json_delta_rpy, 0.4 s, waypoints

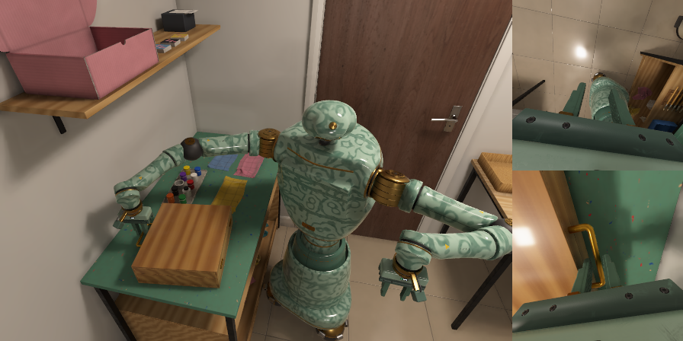R 605 -490 871, -1 -1 -100, 55 -83 0, 20. L 344 369 947, 0 0 -100, 37 -93 0, 41. Base. Camera 944 355 1750, -63 -50 -60, -61 79 -2

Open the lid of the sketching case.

{"right": {"position": {"x": 0.4, "y": -0.5, "z": -17.1}, "rotation": {"roll": -0.2, "pitch": -0.3, "yaw": -0.8}}, "left": {"position": {"x": 0.1, "y": 0.0, "z": 0.0}, "rotation": {"roll": -0.3, "pitch": 0.8, "yaw": 0.0}}}
